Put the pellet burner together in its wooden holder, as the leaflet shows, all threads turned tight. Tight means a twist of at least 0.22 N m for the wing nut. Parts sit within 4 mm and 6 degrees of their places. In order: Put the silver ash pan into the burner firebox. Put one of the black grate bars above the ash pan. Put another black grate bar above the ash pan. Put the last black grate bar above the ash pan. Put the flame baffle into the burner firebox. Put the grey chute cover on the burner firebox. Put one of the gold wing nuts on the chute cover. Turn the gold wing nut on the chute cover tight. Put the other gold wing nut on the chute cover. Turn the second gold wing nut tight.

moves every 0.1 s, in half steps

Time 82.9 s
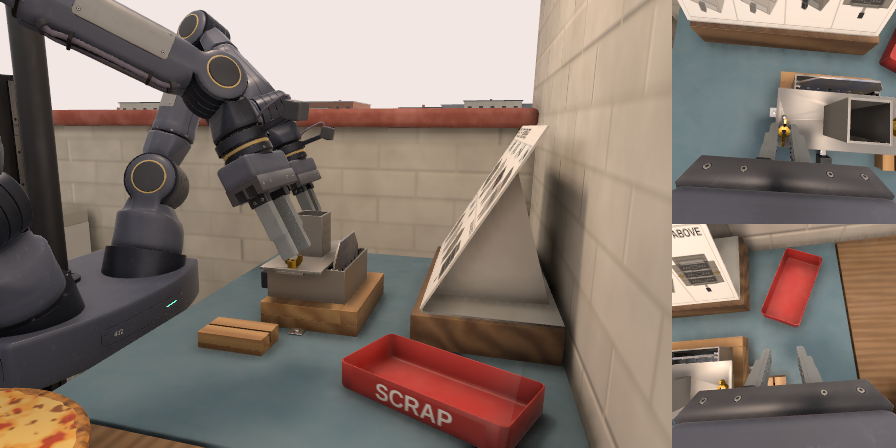C511 R488538400545588487471500404036e396453380 L492546478539591489470501405015e426451536

hold
hold
L512502496502500506500
L524504491504500512500
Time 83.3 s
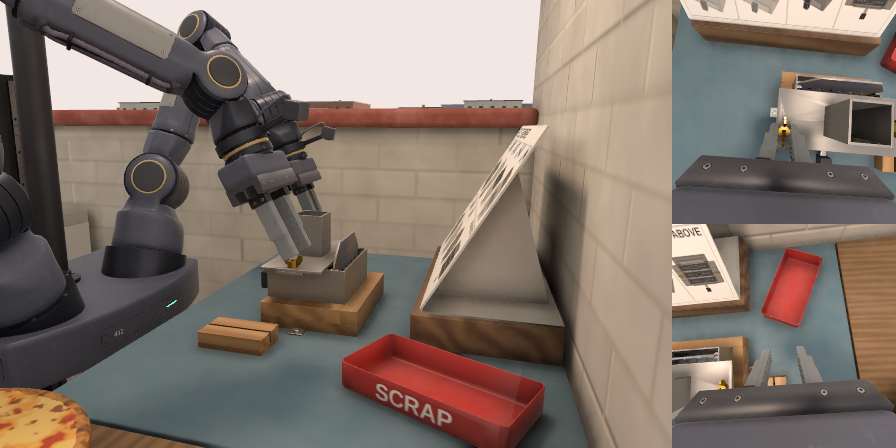C511 R488538400545588487471500404036e396453380 L493546478538592489471501404015e428451536

L526508491
L519506495
L509504498
L503504497
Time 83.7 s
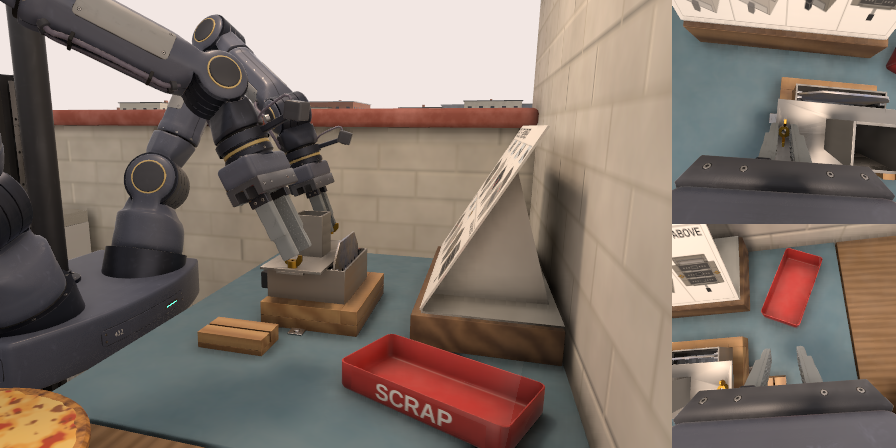C511 R488538400545588487471500404036e396453380 L498547477534594491471501404015e435454535

L500506500
L498506501
L497508500
L497508500
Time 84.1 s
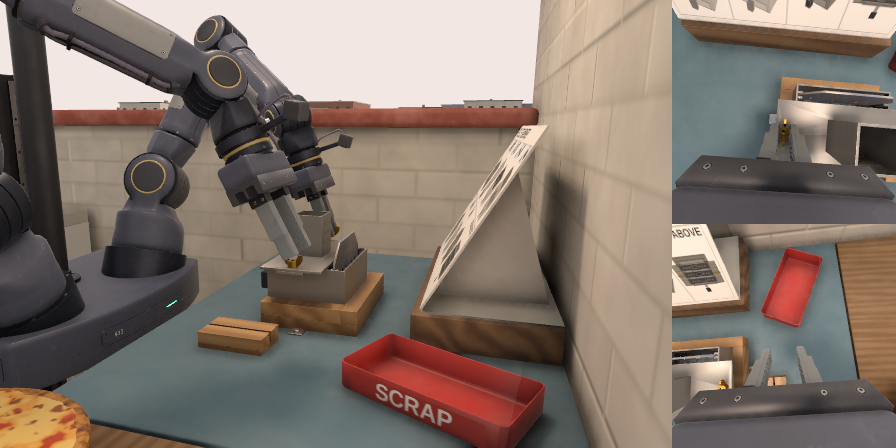C511 R488538400545588487471500404036e396453380 L498549477534593491471501404015e436454535

L497508500
L497508500498502501500
L497508500500516503500
L497508500501530502500e505510516
